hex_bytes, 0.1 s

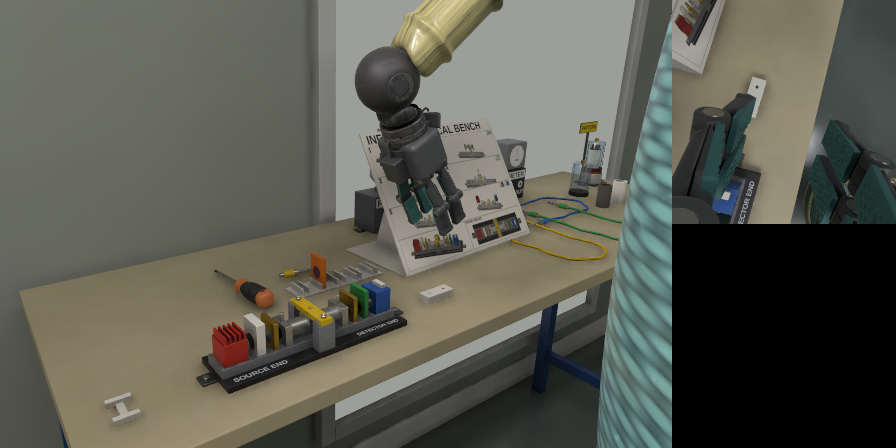R 155 247 799, 37 88 28, 58 1 -81, 54. Camera 433, 0 32 95, 100 0 0

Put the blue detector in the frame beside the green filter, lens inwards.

8067FE804800800800839
